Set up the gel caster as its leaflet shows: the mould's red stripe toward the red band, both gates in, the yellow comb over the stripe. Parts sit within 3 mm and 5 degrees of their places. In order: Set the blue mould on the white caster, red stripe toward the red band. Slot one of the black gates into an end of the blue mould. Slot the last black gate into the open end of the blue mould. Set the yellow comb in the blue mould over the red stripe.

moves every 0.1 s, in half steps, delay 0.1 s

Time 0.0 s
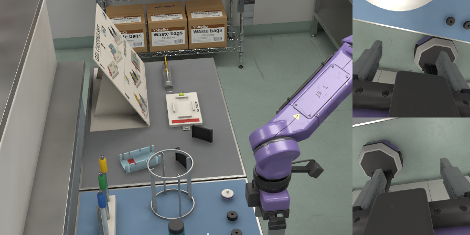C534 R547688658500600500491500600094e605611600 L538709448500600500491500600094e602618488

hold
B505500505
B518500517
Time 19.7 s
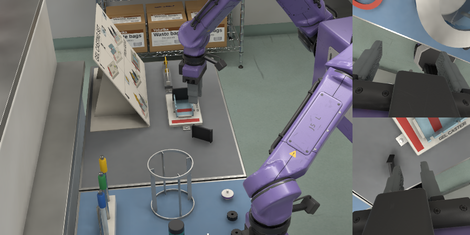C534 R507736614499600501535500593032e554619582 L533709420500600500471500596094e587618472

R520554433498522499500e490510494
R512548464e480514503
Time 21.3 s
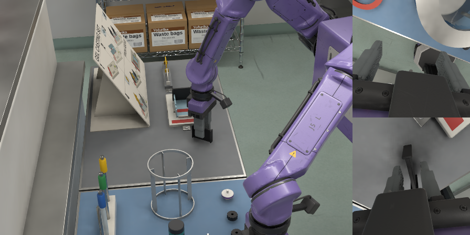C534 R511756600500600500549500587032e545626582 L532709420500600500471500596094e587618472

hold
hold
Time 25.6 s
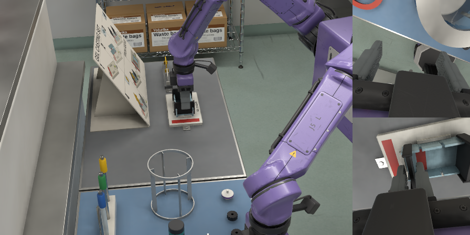C534 R498750631500600500492500600018e540627606 L532709420500600500471500596094e587618472

R492410549500526500512
R484428586500546500500
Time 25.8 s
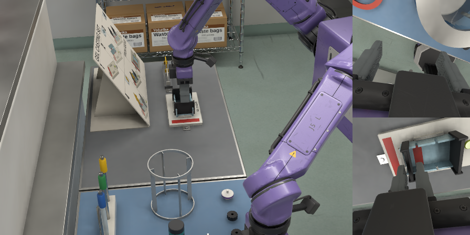C534 R498743632499600500496500600018e542624605 L532709419500600500471500596094e587618472

R478458617500562498500e487514530
R474484636500574498500e466538546
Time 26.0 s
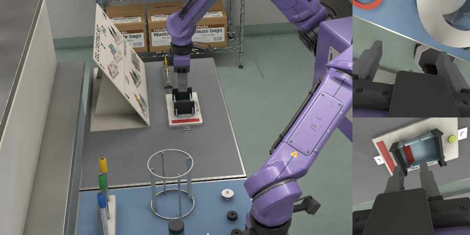C534 R496736640499600500510500600030e545622605 L533709419500600500471500596094e587618472

R472496643500582500500e458550554
R472500645500588500500
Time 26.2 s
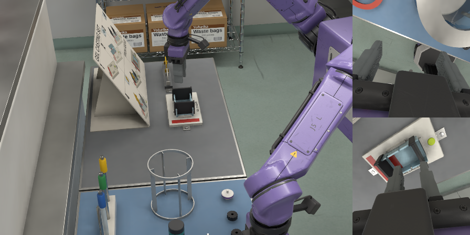C534 R494736651500600500531500595030e542624609 L533709420500600500471500596094e587618472

R472500645502590500500
R475500646502590500500
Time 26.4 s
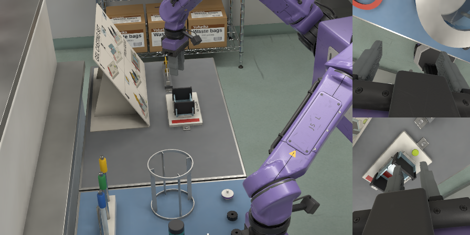C534 R492736663500600499554500584030e539629614 L532709420500600500471500596094e587618472

R473500647502590501500
R473502647502588501500
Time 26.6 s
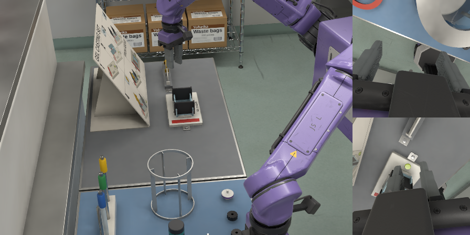C534 R489735675501600500574500567030e536634620 L533709419500600500471500596094e587618472

R472504643500584502500
R472518637500578502500
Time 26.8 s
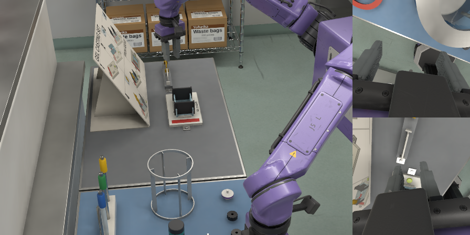C534 R487736687501600500589500546030e534641627 L532709420500600500471500596094e587618472

R476534626502568501500
R484548593502548501500
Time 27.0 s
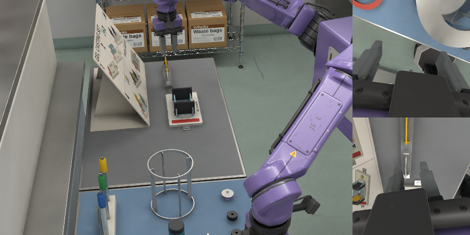C534 R485737699501600499597500525030e534649636 L533709420500600500471500596094e587618472

R492550558502528501500
R496536526
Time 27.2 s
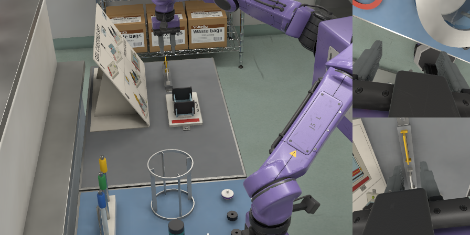C534 R483741707501600500599499512030e535660644 L532709420500600500471500596094e587618472

hold
R498506500
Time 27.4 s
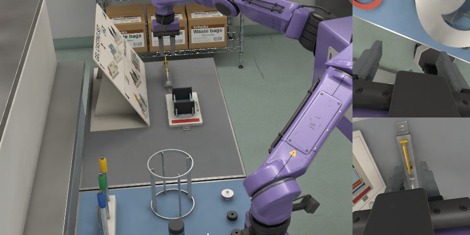C534 R483744709501600500600499509030e535666647 L532709420500600500471500596094e587618472

hold
hold
